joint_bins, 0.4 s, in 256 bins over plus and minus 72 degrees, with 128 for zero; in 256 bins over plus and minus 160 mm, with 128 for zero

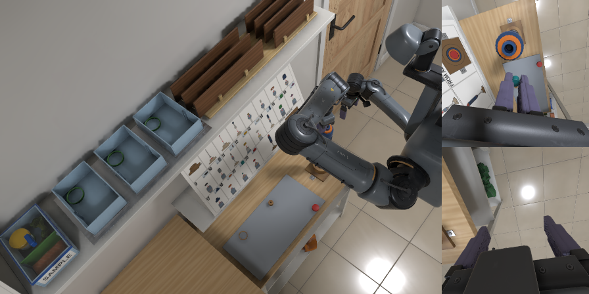R joints 6 -6 15 98 -33 -104 18, 451 -268 123, 0 0 -100, 0 -100 0, 94. L joints 122 21 -111 117 -68 22 -111, 401 70 416, 0 1 -100, -90 44 0, 13. Torso joints 575. Base. Camera -17 803 1694, 45 -28 -85, -72 -67 -16

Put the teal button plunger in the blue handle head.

128 128 128 128 128 128 128 255 127 121 129 121 129 129 124 0 129 128 128 128
